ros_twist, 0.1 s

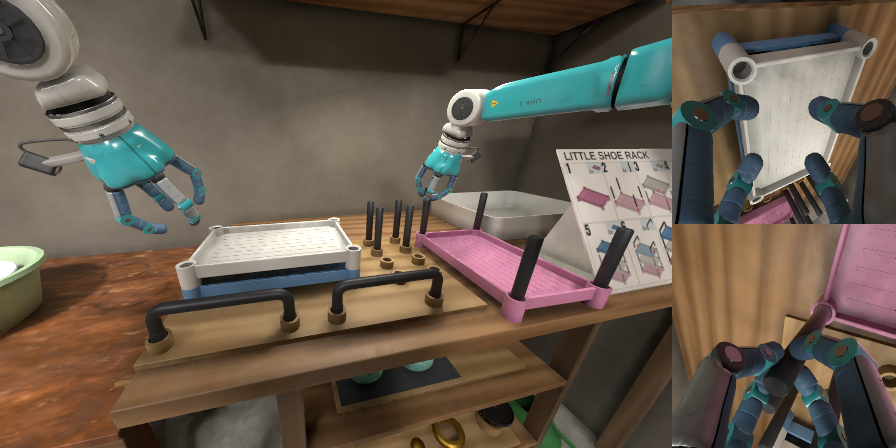R 626 -473 149, 40 0 -92, -63 73 -28, 13, tips 0 -10 123, 15 0 123, 0 17 123, -12 0 122. L 553 72 180, 43 -26 -87, 76 62 18, 50, tips 0 32 123, 32 0 123, 0 -32 123, -32 0 123. Base. Head -21 20. Camera 164 -33 276, 88 -34 -34, -36 -93 0

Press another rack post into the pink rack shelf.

right_twist: {linear: {x: 0.003, y: 0.006, z: -0.031}, angular: {x: 0.00, y: 0.00, z: 0.00}}
right_gripper: {position: 0.000}
right_thumb: {thumb_x: 0.000, thumb_y: 0.000, thumb_z: 0.000}
right_index: {index_x: 0.000, index_y: 0.000, index_z: 0.000}
right_middle: {middle_x: 0.000, middle_y: 0.000, middle_z: 0.000}
right_ring: {ring_x: 0.000, ring_y: 0.000, ring_z: 0.000}
left_twist: {linear: {x: 0.000, y: 0.000, z: 0.000}, angular: {x: 0.00, y: 0.00, z: 0.00}}
left_gripper: {position: 0.051}
left_thumb: {thumb_x: 0.000, thumb_y: 0.000, thumb_z: 0.000}
left_index: {index_x: 0.000, index_y: 0.000, index_z: 0.000}
left_middle: {middle_x: 0.000, middle_y: 0.000, middle_z: 0.000}
left_ring: {ring_x: 0.000, ring_y: 0.000, ring_z: 0.000}
cmd_vel: {linear: {x: 0.000, y: 0.000}, angular: {z: 0.00}}
head: {pan: 0.00, tilt: 0.00}
